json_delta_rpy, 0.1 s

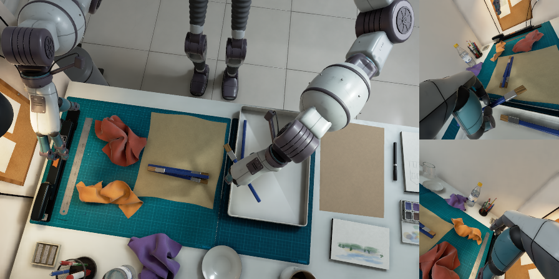R 707 -339 226, 0 0 -100, 100 0 0, 119, tips 21 -14 152, 30 130 154, 6 130 155. L 736 163 89, -1 1 -100, -64 77 1, 0, tips 24 -44 133, 27 -70 135, 9 -55 79. Base. Camera 924 78 1038, -29 -3 -96, -14 99 1

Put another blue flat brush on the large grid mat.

{"left": {"position": {"x": 1.6, "y": -16.3, "z": 0.1}, "rotation": {"roll": 0.1, "pitch": 0.0, "yaw": 3.6}, "index": {"index_x": 0.1, "index_y": 1.4, "index_z": -0.4}}}
